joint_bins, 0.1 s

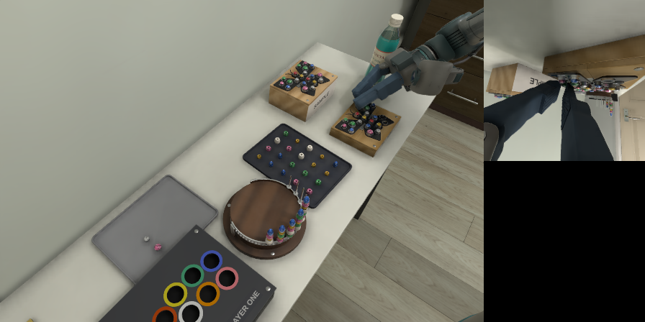R joints 73 71 67 53 82 -132, 387 -511 48, 65 56 -51, -57 80 16, 9. Torso joints 103. Base. Camera 410 145 565, 25 -58 -78, -92 -39 0

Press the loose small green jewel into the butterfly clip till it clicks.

129 123 135 130 124 119 36 128 128 128 128
